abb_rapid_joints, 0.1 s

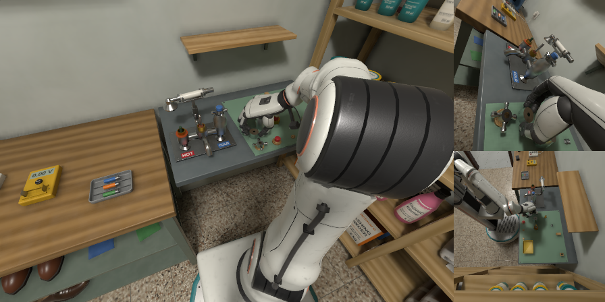R joints 35 2 115 27 71 -135, 526 -147 890, 19 -8 -98, 59 81 5, 37, tips 21 38 177, 33 97 178, 8 95 177, -14 61 80, -31 59 72. Torso joints 352. Base. Head -17 49. Camera 16 133 1416, 63 -20 -75, -30 -96 0
MoveAbsJ [34.8,1.6,115.2,27.2,71.1,-135.3], vmax, fine, tool0;
g_MoveTo 36.8;
Set_thumb [21.0,38.1,176.8];
Set_index [33.3,96.9,178.4];
Set_middle [7.9,95.5,177.3];
Set_ring [-14.1,61.1,79.6];
Set_little [-31.1,59.3,72.4];
Set_torso [351.6];
Set_base [0.0,0.0,0.0];
Set_head [-17.2,48.6];

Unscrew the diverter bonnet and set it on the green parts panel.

MoveAbsJ [34.7,1.6,115.2,27.1,71.1,-135.2], vmax, fine, tool0;
g_MoveTo 43.0;
Set_thumb [21.1,34.4,176.4];
Set_index [33.3,98.5,178.0];
Set_middle [7.9,98.9,177.3];
Set_ring [-14.0,57.8,86.9];
Set_little [-30.5,56.6,78.7];
